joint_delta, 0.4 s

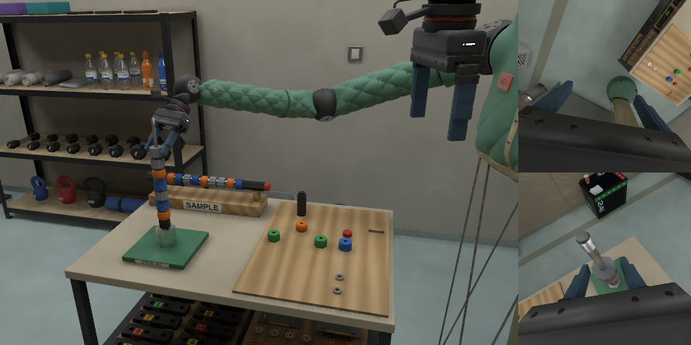R joints 63 28 -47 67 -105 64 -28, 1077 -179 1112, 45 54 -71, 77 -64 0, 54. L joints 142 76 -123 123 108 -98 44, 574 445 1343, 0 0 -100, 0 -100 0, 110. Torso joints 810. Base. Camera 861 1014 1503, -6 -93 -37, -100 7 -2

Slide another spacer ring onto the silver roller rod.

R497507501510501501503500 B500500500
